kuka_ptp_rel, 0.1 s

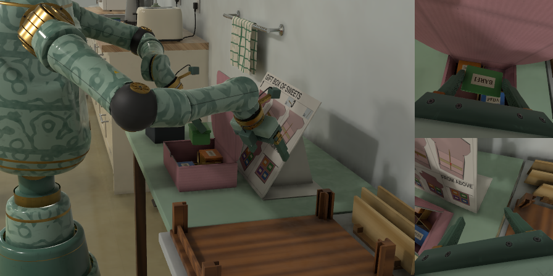R joints 55 58 -58 97 -127 60 -15, 569 -285 943, 50 33 -80, 55 -84 0, 88. L joints 77 18 -97 112 65 -105 -53, 465 9 936, 59 -6 -80, -9 -100 1, 83. Torso joints 359. Base. Camera 63 -1588 1412, 25 92 -30, 97 -25 1

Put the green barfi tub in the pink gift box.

L: PTP_REL {A1 -0.71, A2 -2.25, A3 -0.20, A4 -3.19, A5 -0.96, A6 1.52, A7 -1.14}
L: GRIP(73.3)
